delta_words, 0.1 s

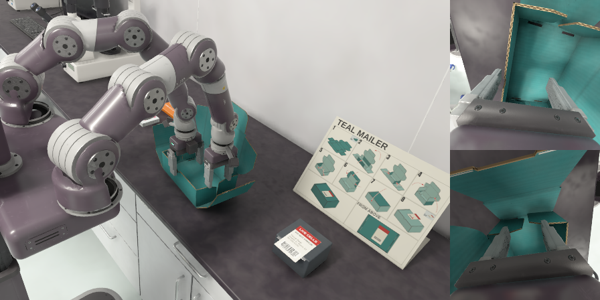R 56 749 911, 1 100 1, -82 1 -57, 65. L -52 760 986, 7 100 2, 79 -7 61, 94. Base. Camera 838, 6 57 82, 99 -10 0

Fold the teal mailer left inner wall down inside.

R left 2 down 9 near 2 tipaway 0 open 1 L left 11 up 40 away 19 tipaway 1 ccw 7 tipright 6 B500500500
